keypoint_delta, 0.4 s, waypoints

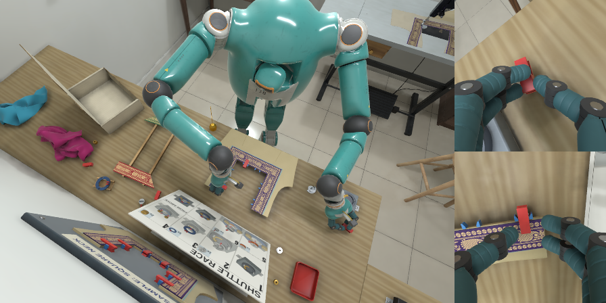R -19 772 211, -1 100 -5, -54 -5 -84, 23, tips 0 -21 146, 12 19 147, -12 19 146. L 438 810 64, 50 74 -45, -85 31 -42, 5, tips 0 12 145, 12 -8 145, -12 -14 147. Base. Camera 858, 0 91 41, 100 0 0

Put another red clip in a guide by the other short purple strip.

R381492572524493420494480439t500499500i500501500m500501500 L499500500505497503496501498t500498499i500499500m500504498 B500500500
